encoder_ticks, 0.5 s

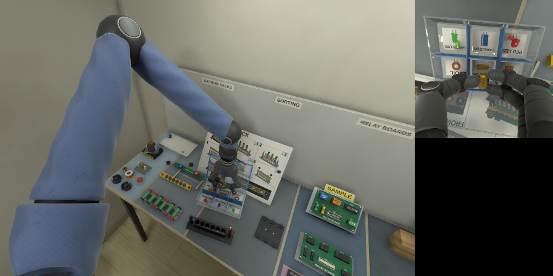R joints 131 37 101 117 43 13 89, 183 -839 59, 0 1 -100, 91 42 1, 11, tips 0 -18 158, 15 15 160, -15 15 159. Torso joints 660. Base. Camera -146 -382 845, 53 -54 -65, -71 -70 1
3540,2473,3198,3382,2539,2191,3057,11,0,-18,158,15,15,160,-15,15,159,660,0,0,2048

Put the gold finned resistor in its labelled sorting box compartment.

3528,2488,3218,3376,2532,2177,3058,7,0,-16,158,15,13,159,-15,14,158,660,0,0,2047
